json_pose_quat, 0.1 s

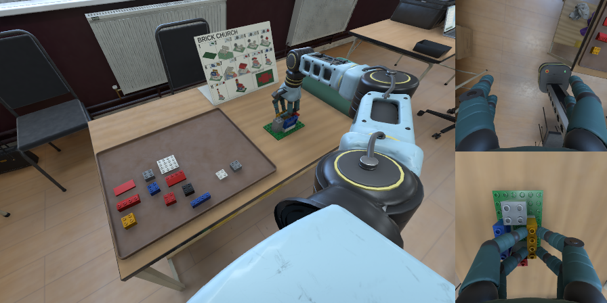R 393 -657 66, 3 -2 -100, 98 -18 3, 9, tips 19 -11 129, 19 14 130, -19 14 130, -19 -11 130. L 396 340 314, 0 0 -100, 0 -100 0, 112, tips 19 66 131, 19 -66 131, -19 -66 131, -19 66 131. Head -44 50. Camera 106 -52 556, 46 -45 -77, -70 -72 0
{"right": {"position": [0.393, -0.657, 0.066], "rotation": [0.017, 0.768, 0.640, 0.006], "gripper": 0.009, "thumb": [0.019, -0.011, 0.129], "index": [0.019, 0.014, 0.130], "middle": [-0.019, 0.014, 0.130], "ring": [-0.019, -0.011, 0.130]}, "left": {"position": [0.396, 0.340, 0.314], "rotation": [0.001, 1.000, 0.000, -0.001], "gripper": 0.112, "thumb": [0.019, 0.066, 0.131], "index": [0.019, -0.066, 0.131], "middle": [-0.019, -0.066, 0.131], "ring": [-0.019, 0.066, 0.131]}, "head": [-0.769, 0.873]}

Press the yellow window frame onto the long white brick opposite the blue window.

{"right": {"position": [0.393, -0.657, 0.064], "rotation": [0.014, 0.767, 0.641, 0.006], "gripper": 0.013, "thumb": [0.019, -0.015, 0.129], "index": [0.019, 0.017, 0.130], "middle": [-0.019, 0.017, 0.130], "ring": [-0.019, -0.015, 0.130]}, "left": {"position": [0.397, 0.338, 0.314]}}
